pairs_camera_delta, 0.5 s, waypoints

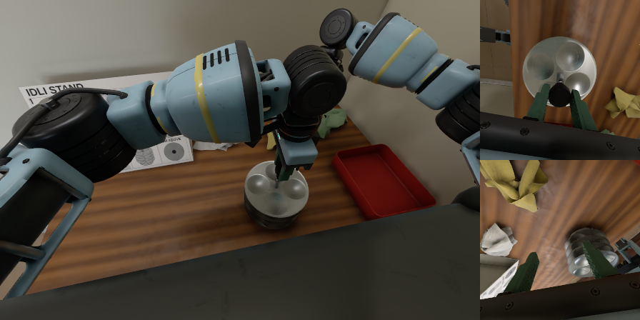R 170 -132 545, -28 78 56, 74 55 -39, 70. L 94 18 420, 0 59 81, -11 -80 58, 32. Base. Camera 564, 0 -60 -80

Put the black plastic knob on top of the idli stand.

R: position x=+0 y=+0 z=+0 | L: position x=-2 y=+2 z=+3 grip=-32 | base forward=+0 left=+0 turn_left=+0.0
